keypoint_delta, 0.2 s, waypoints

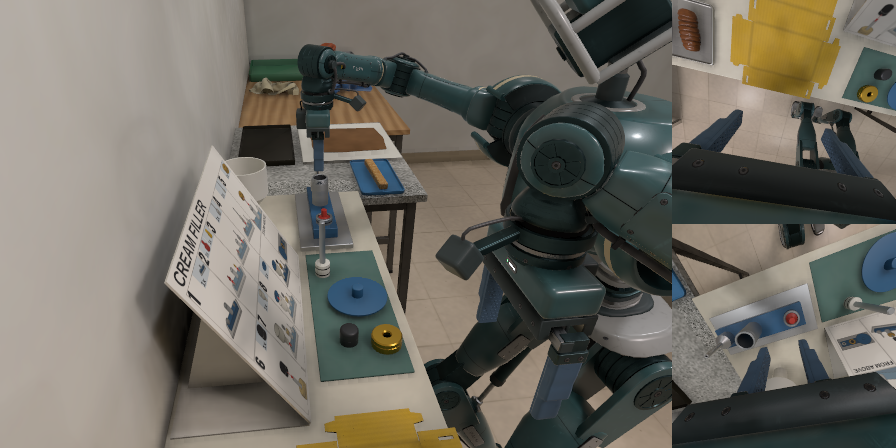R -37 384 934, 0 100 1, 3 1 -100, 40. L 172 330 320, 0 100 0, -12 -1 99, 110. Base. Camera 567, 0 50 86, 100 0 0

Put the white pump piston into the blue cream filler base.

R501500475472500492527500508 L500500500 B500500500
